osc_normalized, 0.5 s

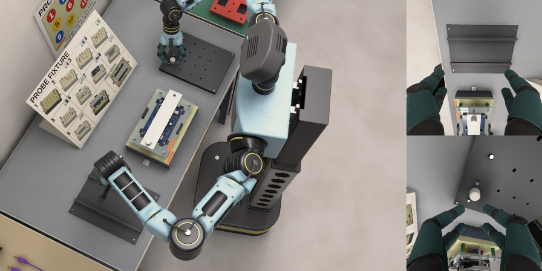R 385 -263 59, -5 34 -94, -99 -16 0, 31, tips 18 -24 131, 19 23 131, -19 23 131, -19 -24 131. L 451 304 178, 0 0 -100, 96 -28 0, 103, tips 19 60 131, 19 -60 131, -19 -60 131, -19 60 132. Base. Camera 174 660 1672, 2 -36 -93, -99 -16 4

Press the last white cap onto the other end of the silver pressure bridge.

[-0.002, -0.006, -0.042, 0.000, 0.000, 0.000, 0.45, 0.000, 0.000, 0.000, 0.000, 0.000, 0.000, 0.000, 0.000, 0.000, 0.000, 0.000, 0.000, 0.000, 0.000, 0.000, 0.000, 0.000, 0.000, -0.85, 0.000, 0.000, 0.000, 0.000, 0.000, 0.000, 0.000, 0.000, 0.000, 0.000, 0.000, 0.000, 0.000, 0.000, 0.000]
